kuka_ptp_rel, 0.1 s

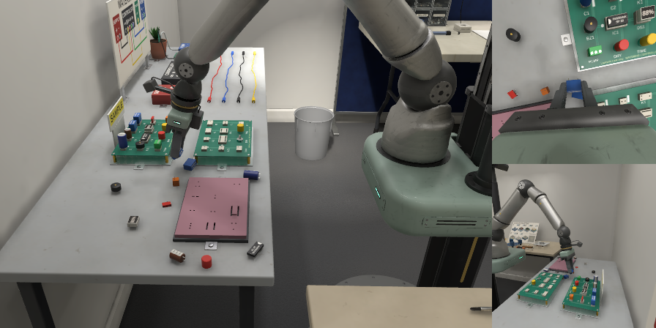R joints -12 36 -18 105 13 27 -5, 600 -30 59, 23 -8 -97, -12 -99 6, 28. Torso joints 448. Base. Camera 409 906 559, 2 -87 -50, -100 -2 0

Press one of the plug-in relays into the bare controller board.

PTP_REL {A1 1.91, A2 1.93, A3 -0.22, A4 -4.62, A5 -1.15, A6 8.64, A7 -1.32}
GRIP(0.5)
